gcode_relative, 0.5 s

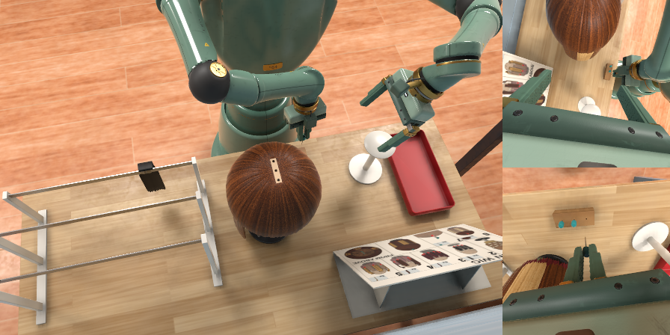R 355 52 153, 20 2 -98, -16 99 -1, 11. L 515 137 443, 0 -49 -87, -100 0 0, 110. Base. Camera 920 -231 1205, -42 9 -90, 20 98 0

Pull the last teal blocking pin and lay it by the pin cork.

T1 G91 G1 X-4.9 Y3.3 Z-53.6 A-0.1 B0.1 C0.6 S0.0
